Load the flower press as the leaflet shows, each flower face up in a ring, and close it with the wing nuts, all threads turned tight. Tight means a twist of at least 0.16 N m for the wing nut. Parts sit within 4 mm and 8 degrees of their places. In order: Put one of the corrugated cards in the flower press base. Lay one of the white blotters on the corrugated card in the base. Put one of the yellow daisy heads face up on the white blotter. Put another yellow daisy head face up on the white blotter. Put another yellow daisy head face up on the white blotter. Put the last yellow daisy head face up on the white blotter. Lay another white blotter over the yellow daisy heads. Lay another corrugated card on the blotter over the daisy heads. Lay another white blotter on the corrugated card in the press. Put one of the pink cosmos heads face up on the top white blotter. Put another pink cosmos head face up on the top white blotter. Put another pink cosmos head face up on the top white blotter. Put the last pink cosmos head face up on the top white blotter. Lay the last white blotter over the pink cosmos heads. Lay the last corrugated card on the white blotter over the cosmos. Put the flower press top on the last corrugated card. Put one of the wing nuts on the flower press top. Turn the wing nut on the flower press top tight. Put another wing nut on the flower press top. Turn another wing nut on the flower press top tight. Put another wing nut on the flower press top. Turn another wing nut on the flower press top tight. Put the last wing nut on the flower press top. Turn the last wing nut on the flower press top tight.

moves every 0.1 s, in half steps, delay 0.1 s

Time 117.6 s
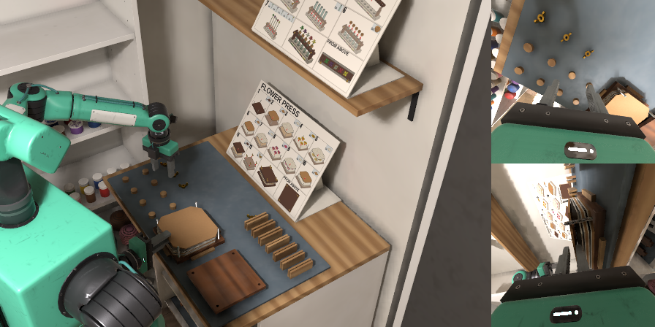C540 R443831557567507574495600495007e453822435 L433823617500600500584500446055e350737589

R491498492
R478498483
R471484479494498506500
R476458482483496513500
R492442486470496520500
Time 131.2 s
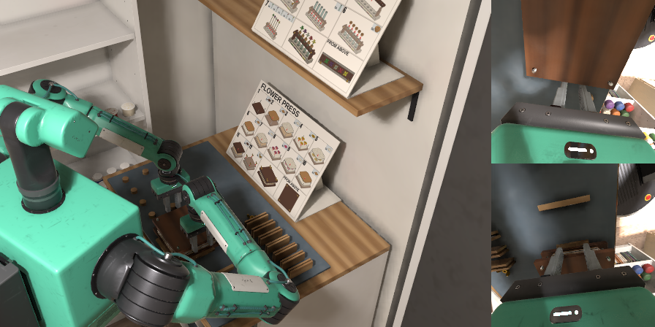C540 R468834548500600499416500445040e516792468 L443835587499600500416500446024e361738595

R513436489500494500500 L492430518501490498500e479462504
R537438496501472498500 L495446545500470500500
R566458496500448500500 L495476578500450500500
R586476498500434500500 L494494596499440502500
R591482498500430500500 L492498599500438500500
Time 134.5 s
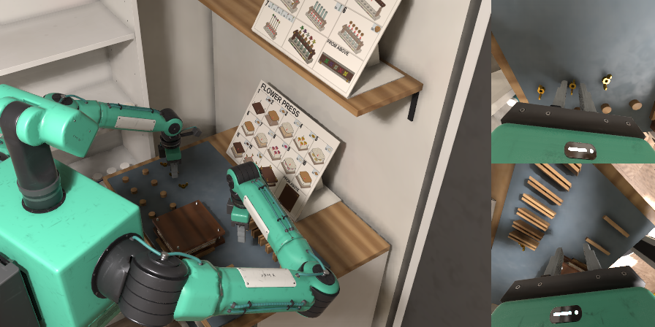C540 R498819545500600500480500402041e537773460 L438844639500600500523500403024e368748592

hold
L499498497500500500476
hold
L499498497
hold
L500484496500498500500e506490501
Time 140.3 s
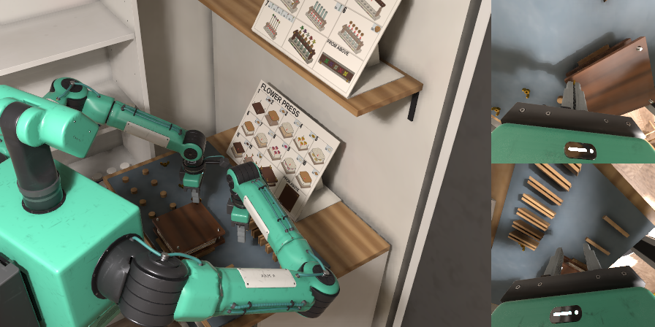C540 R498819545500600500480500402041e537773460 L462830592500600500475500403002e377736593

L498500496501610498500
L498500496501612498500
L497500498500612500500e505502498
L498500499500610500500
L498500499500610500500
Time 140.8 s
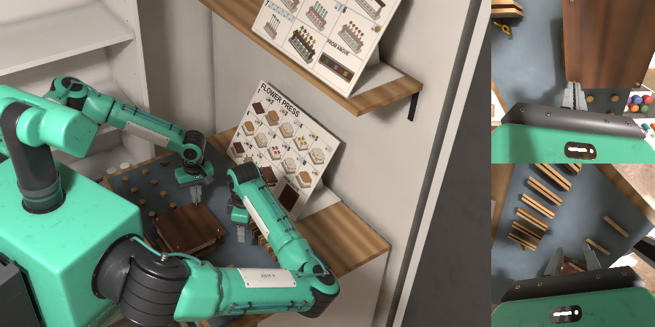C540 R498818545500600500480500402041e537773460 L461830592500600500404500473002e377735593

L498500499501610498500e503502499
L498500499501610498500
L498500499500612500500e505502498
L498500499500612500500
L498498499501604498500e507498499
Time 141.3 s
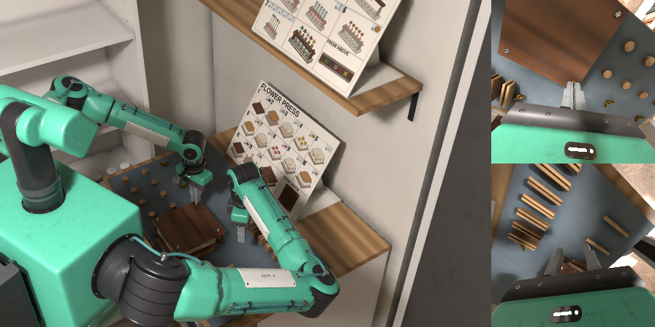C540 R498819545500600500480500402041e536773460 L461830592500600500428500569002e377735593

L498498499501564498500
L498498499500522500500
hold
hold
L499496497
hold
L499494497
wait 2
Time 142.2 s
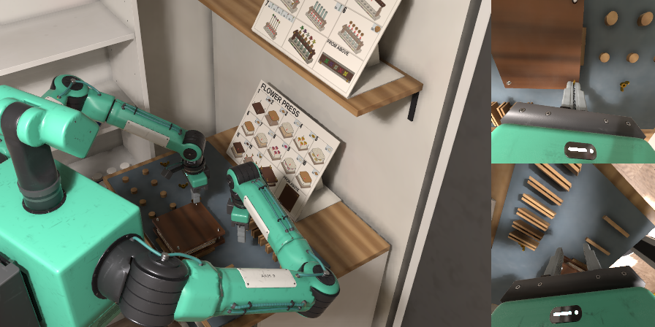C540 R498819545500600500480500402041e537774460 L461830592500600500460500591002e377734593

L499496497500500500537
hold
hold
L498498499
hold
L498498499
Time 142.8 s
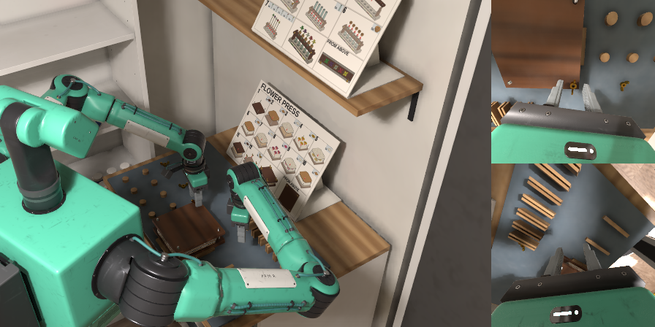C540 R498819545500600500480500402041e537774460 L461829592500600500460500591039e378734593

L498498499500474500500
L499498497500426500500
L499498497500392500500e505504498
L499498497500382500500
L501498498502380501500e508502498
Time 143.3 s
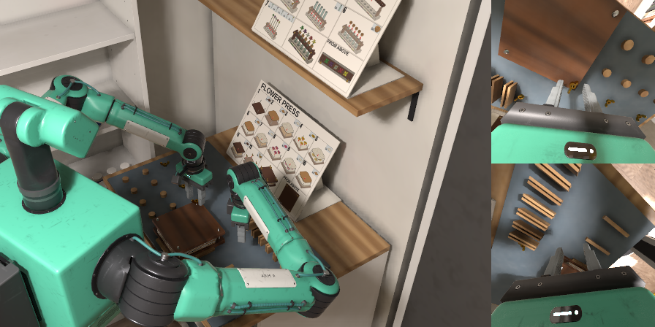C540 R498819545500600500480500402041e537773460 L461829592500600499416500554039e377734593

L499498497502380501500
L501498498500382500500e505506498
L499500497500382500500
L499498497500380500500e505504498
L498498499500380500500
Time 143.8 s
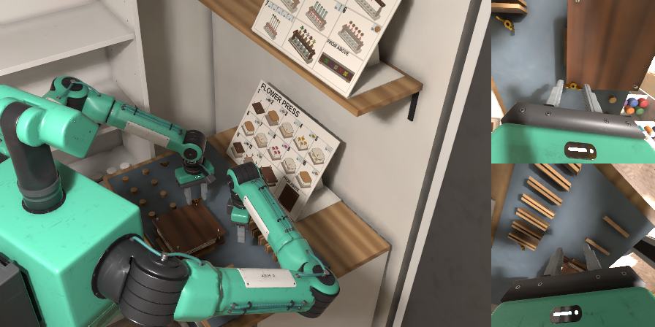C540 R498819545500600500480500402041e536773460 L462830591500600500415500447039e377735593

L498498499500380500500e503506499
L498498499500380500500
L500498500500382500500e505504498
L498498499500382500500
L498498499500382500500e505506498
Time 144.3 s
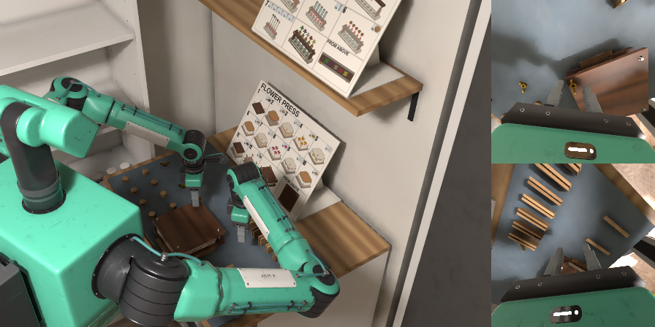C540 R498819545500600500480500402041e537773460 L462830592500600500511500401039e377735593

L498498499498380499500
L501496498498380499500e503506499
L498498499500380500500
L498498499500380500500e505506498
L497498498500380500500
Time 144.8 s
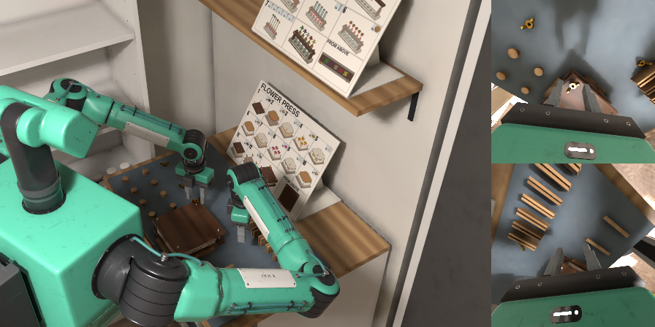C540 R498819545500600500480500402041e537774460 L461830592500600500594500467039e376736593

L497498498500382500500e505506498
L498500496500382500500
L499498497500382500500e505506498
L498498499500380500500
L498496499500408500500
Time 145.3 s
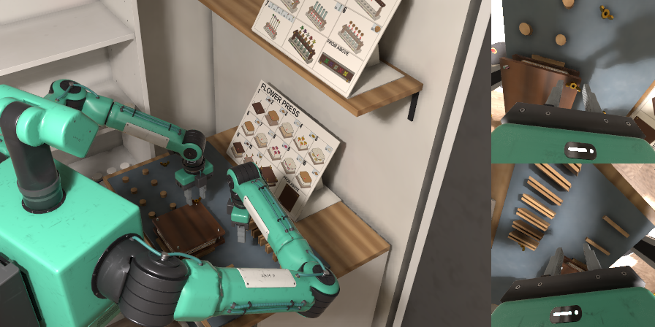C540 R498819545500600500480500402041e536773460 L461830592500600500571500571039e376737593

L498498496500456500500
hold
hold
L498498499500500500461
hold
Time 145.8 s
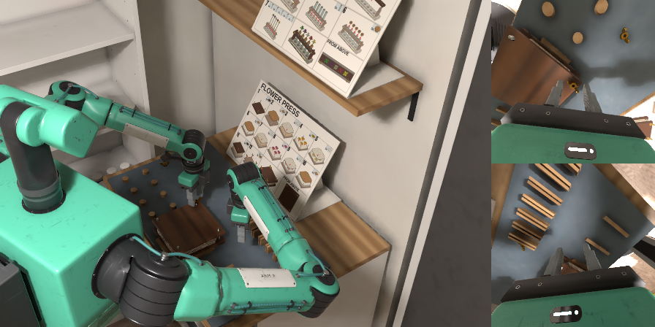C540 R498819545500600500480500402041e536773460 L461829592500600500546500589039e375738593

hold
hold
L499498497501508498500
L499498497501550498500e507496499
L499498497500594500500
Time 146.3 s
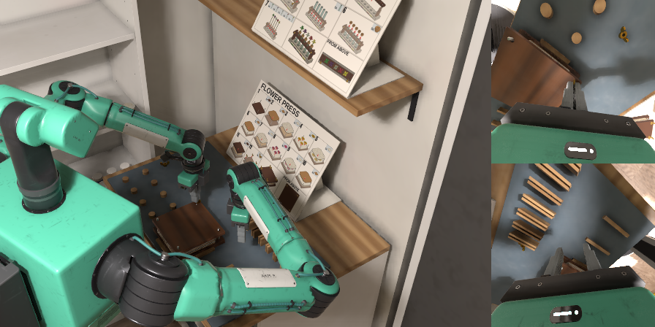C540 R498819545500600500480500402041e536773460 L461829592500600500552500586002e375738593

L499498497500616500500e510498499
L499498497500620500500
L499498497500620500500e510498499
L500498496500620500500
L500498496500620500500e513500498
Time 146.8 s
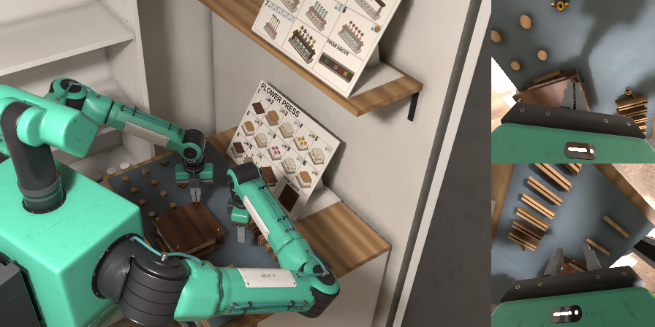C540 R498819545500600500480500402041e537773460 L461829592500600500600500506002e376737593

L500498496500618500500
L498498496500620500500e510498499
L498498496500620500500
L498498496500618500500
L498498496500620500500e505498498
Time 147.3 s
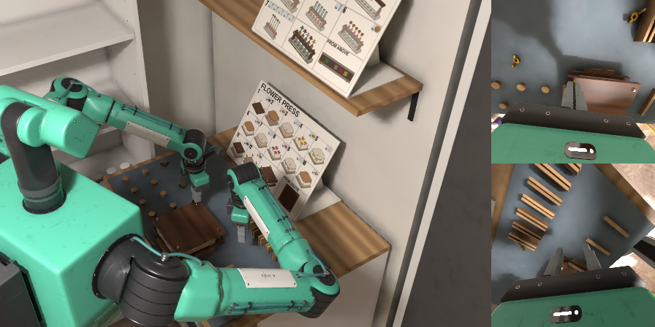C540 R499819545500600500480500402041e537774460 L462830592500600500538500408002e377736593

L498498496500620500500
L498498496503618499500
L498498496501620498500e503500499
L497498498500620500500
L497498498500618500500e510498499
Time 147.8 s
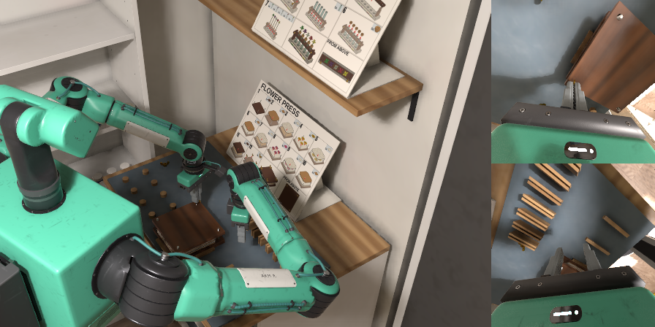C540 R498819545500600500480500402041e537773460 L462830592500600500433500426002e377735593

L497498498500618500500
L498498499500620500500
L498498499500620500500e505502498
L498498499501620498500
L498498499501620498500e507498499
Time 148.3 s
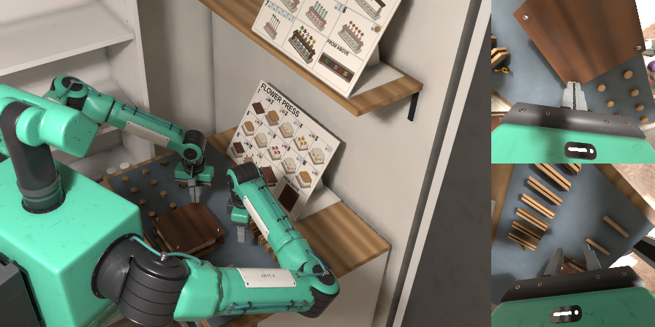C540 R498819545500600500480500402041e536773460 L461830591500600500404500528002e377735593

L500498500500620500500
L500498500500610500500
L500498500501570498500e503500499
hold
L501498498500504500500
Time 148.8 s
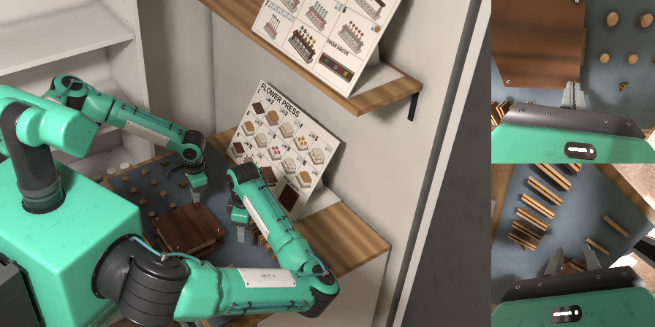C540 R498819545500600500480500402041e536773460 L461830592500600500459500591002e377734593

hold
hold
L499498497501500498537
hold
hold
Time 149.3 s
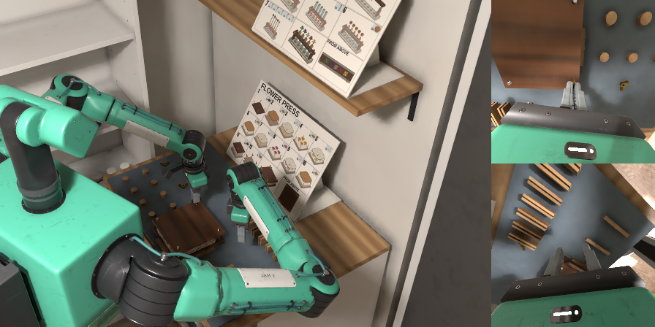C540 R498819545500600500480500402041e536773460 L461830592500600500460500592014e378734593

hold
L498498499500492500500
L498498499500450500500
L499498497500404500500e505506498
L499498497500384500500
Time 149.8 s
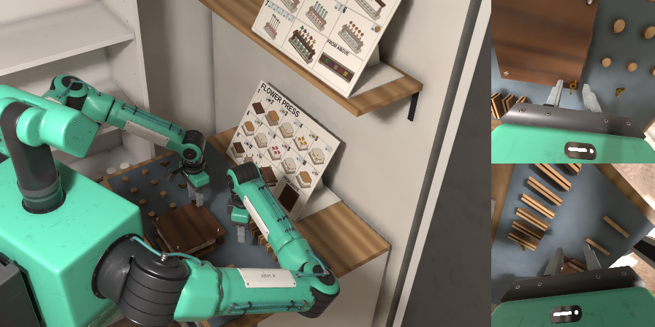C540 R498819545500600500480500402041e536773460 L461830592500600500438500578039e377734593

L501498498500382500500e505502498
L499500497500380500500
L501498498500380500500e505506498
L499498497500382500500
L499498497500382500500e505504498
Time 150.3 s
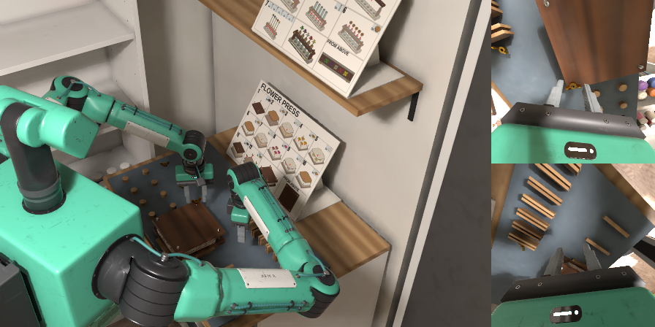C540 R498819545500600500480500402041e537774460 L461830592500600500402500478039e377735593

L498498499500380500500
L500498500500380500500e505504498
L498498499500380500500
L498498499500382500500e505506498
L498500499500380500500
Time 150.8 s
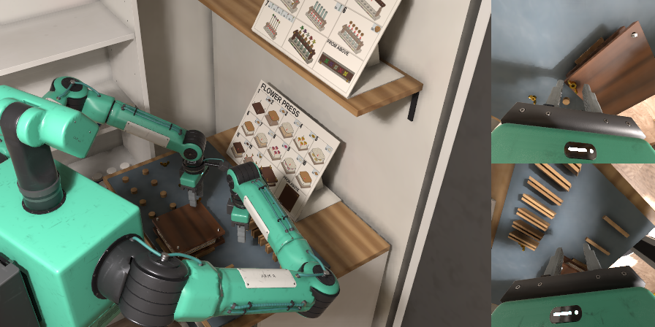C540 R498819545500600500480500402041e537774460 L461830592500600500477500403039e377735593

L499498497500380500500e505504498
L498498499500382500500
L500496500500382500500e505506498
L498498499498380499500
L498498499498380499500e503504499
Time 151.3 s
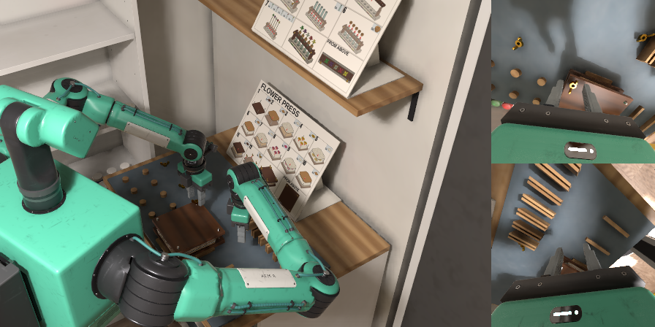C540 R498819545500600500480500402041e536773460 L461830592500600500570501429039e377736593

L497498498500380500500
L499498497500382500500
L499498497500380500500e501510498
L498498499500380500500
L497498498500382500500e503504499
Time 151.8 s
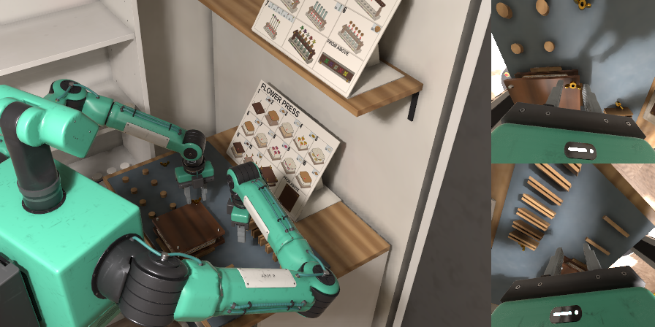C540 R498819545500600500480500402041e536773460 L461830592500600500590500544039e376737593

L497500498500390500500
L499498497500430500500
L499498497
hold
L498498499502500501500
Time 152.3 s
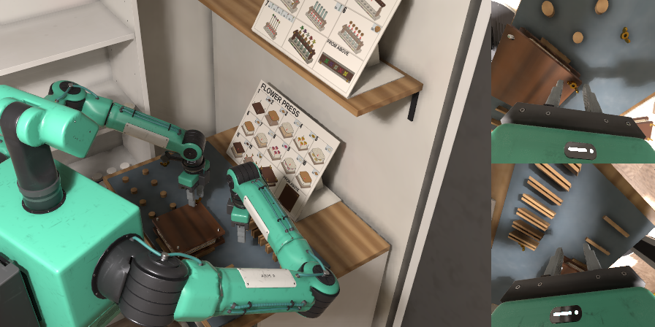C540 R498819545500600500480500402041e537773460 L461830592500600499546500589039e376738593

hold
hold
L499498497500500500461
hold
hold
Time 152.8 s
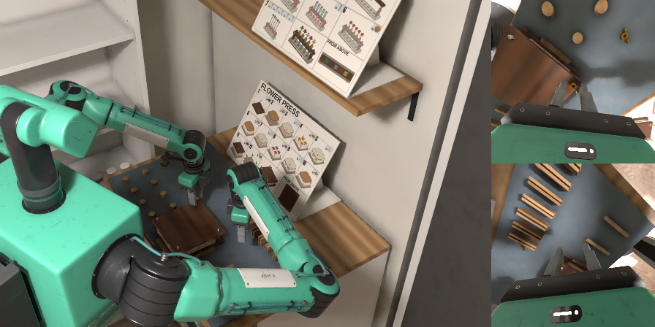C540 R498819545500600500480500402041e537773460 L461830592499600500546500589017e376738593

hold
L499498497501508498500
L499498497501550498500e503500499
L499498497500596500500
L499498497500616500500e507496499
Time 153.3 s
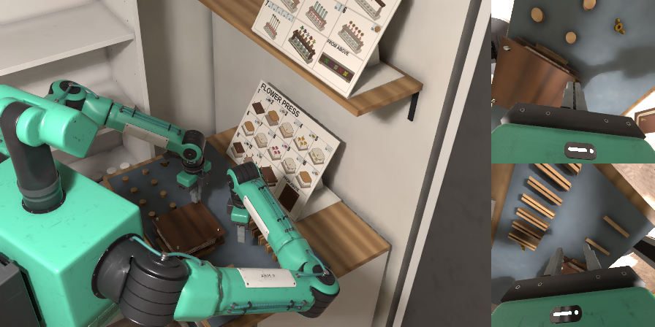C540 R498819545500600500480500402041e536773460 L461830592500600501559499581002e376738593

L499498497500618500500
L499498497500618500500e510496499
L499498497500620500500
L499498497500620500500
L499498497500620500500e505500498
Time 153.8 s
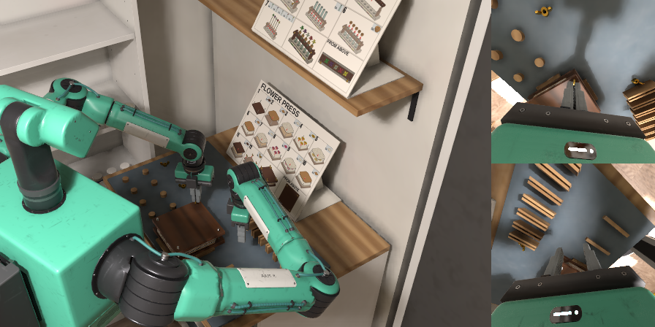C540 R498819545500600500480500402041e537773460 L461830592500600500599500483002e376736593

L498498496500620500500
L498498496502620501500e510496499
L498498496502618501500
L498498496500620500500
L498498496500620500500e505500498
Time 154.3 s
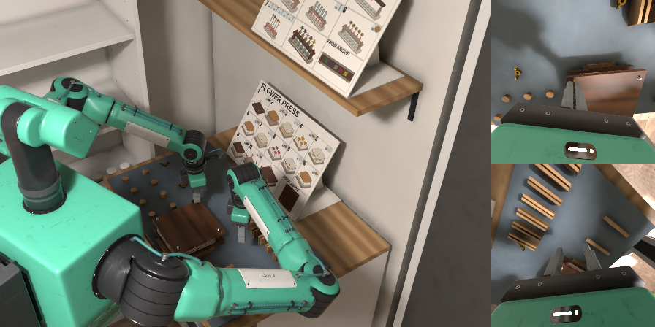C540 R499819545500600500480500402041e537774460 L462830592500600500517500401002e377736593

L498498496500618500500
L498498496500620500500e505500498
L498498496500620500500
L498498496500620500500e505500498
L497498498501618498500
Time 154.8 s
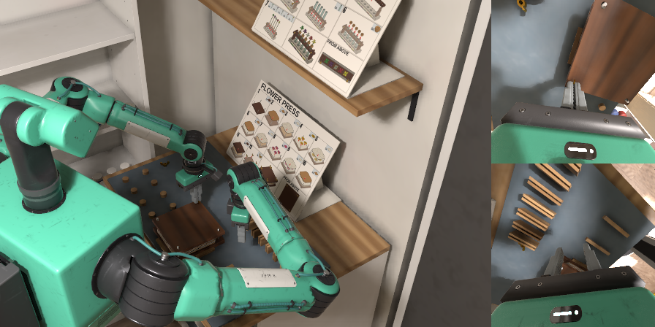C540 R498819545500600500480500402041e536773460 L462830592500600500425500434002e377735593

L497498498501620498500e507500499
L497498498500620500500
L497498498500620500500e510500499
L498498499500618500500
L498498499500620500500e505500498
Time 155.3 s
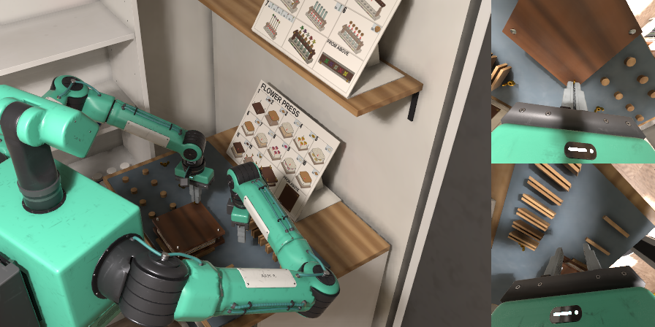C540 R498819545500600500480500402041e537773460 L461830592500600500413500549002e377734593

L498498499501612498500
L498498499501570498500
L498498499500524500500
hold
hold
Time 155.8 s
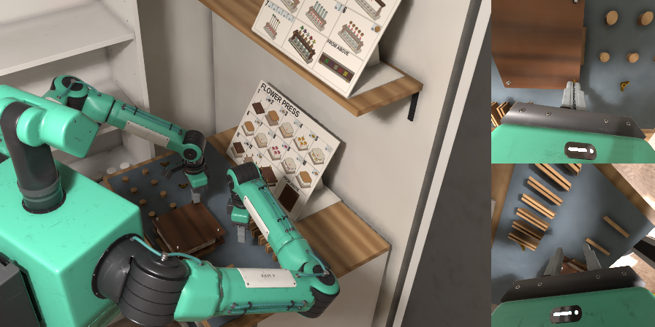C540 R498819545500600500480500402041e536773460 L461830592500600500460500591002e377734593

L499498497500500500537
hold
hold
hold
L498498499500474500500
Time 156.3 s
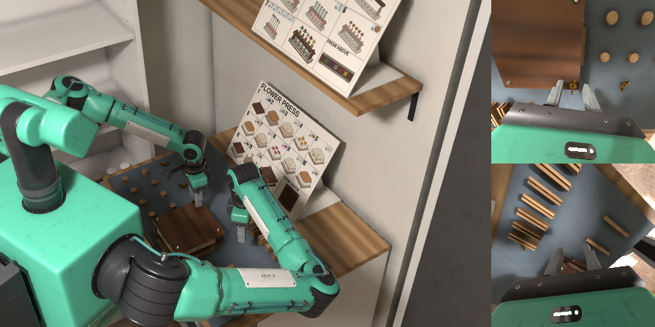C540 R498819545500600500480500402041e536773460 L461830592500600500460500591039e377734593

L498498499500426500500e503500499
L499498497500392500500
L500498496500382500500e505502498
L499498497500380500500
L501498498500380500500
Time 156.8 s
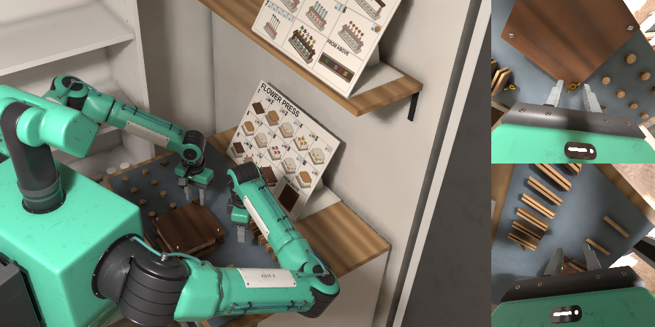C540 R498818545500600500480500402041e537773460 L461830592500600500406500534039e377734593

L498498499500380500500e503504499
L498498499502382501500
L501498498500382500500e505504498
L501498498500380500500
L498498499499380502500e508504498
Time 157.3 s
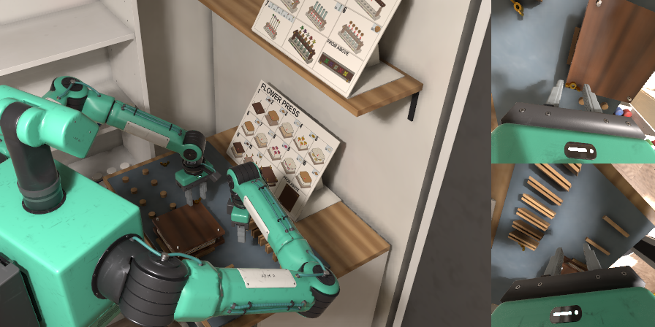C540 R498819545500600500480500402041e537774460 L462830592500600500429500430039e377735593

L498498499500380500500
L498498499500382500500
L498500499500382500500e505506498
L498498499500380500500
L498496499500380500500e503504499
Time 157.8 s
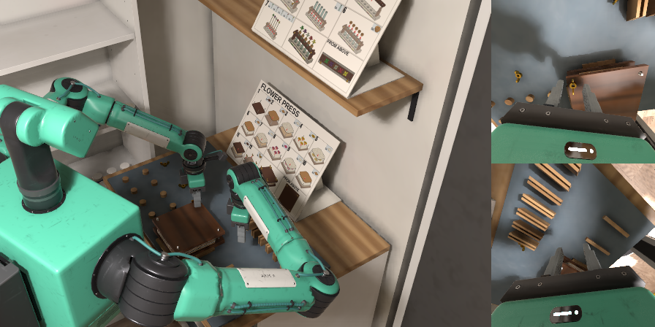C540 R498819545500600500480500402041e536773460 L461830592500600500522500402039e377736593

L498498499498380499500
L500496500500380500500e505506498
L498498499500382500500
L499498497500382500500e505504498
L498498496500380500500
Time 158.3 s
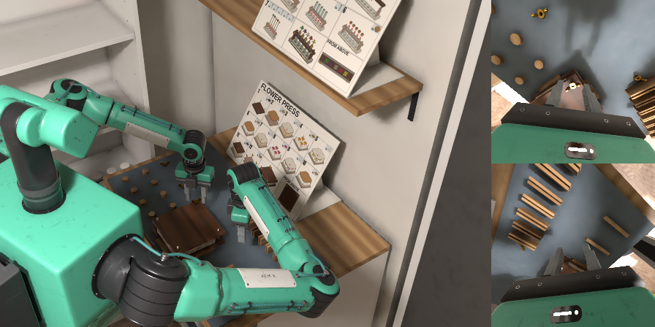C540 R498819545500600500480500402041e537774460 L461830592500600500599500489039e377737593

L497498498500380500500
L497500498500382500500e498506499
L498498499500382500500
L499496497500408500500
L498498496500454500500
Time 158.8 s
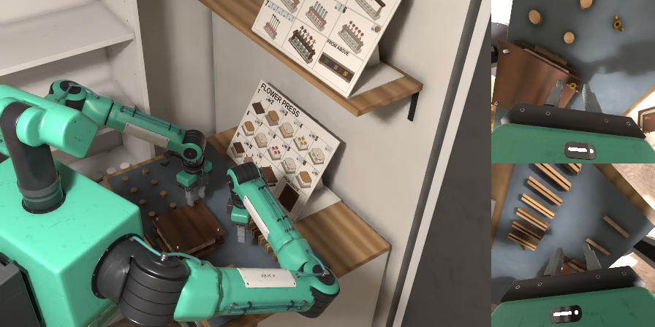C540 R498819545500600500480500402041e536773460 L461830592500600500555500583039e376738593

hold
hold
L498498499500502500461
hold
hold
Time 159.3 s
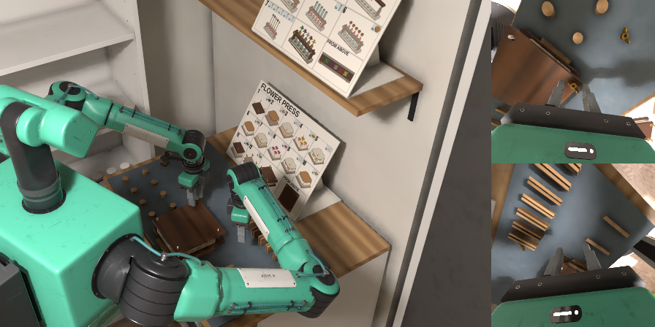C540 R498819545500600500480500402041e536773460 L461830592500600500546501589036e375739593

L501498498501500498500
L500500496501508498500
L501500498500550500500e510496499
L501500498500594500500
L502500497500616500500e505498498
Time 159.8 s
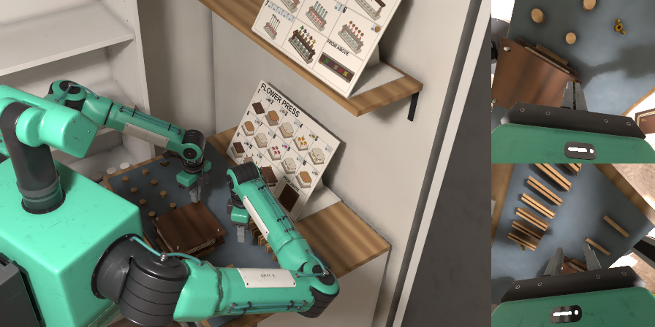C540 R498819545500600500480500402041e536774460 L461830592500600500567500574002e376738593

L500500496500620500500
L500500496500620500500e505498498
L500500496500620500500
L498500495500620500500e505498498
L498500495500618500500
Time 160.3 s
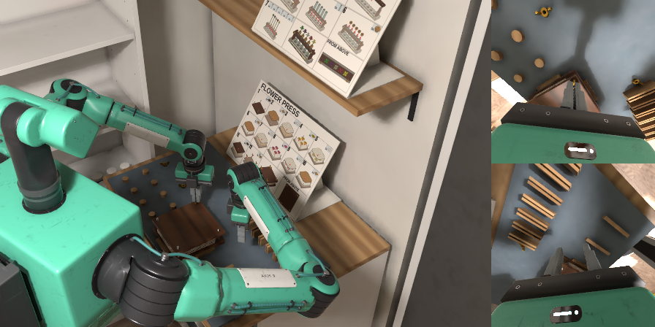C540 R498819545500600500480500402041e537774460 L462830592500600500596500472002e376737593

L498500495500618500500e505498498
L498500495500620500500
L496500495502620501500e505500498
L496500495502620501500
L498500496500620500500e505500498
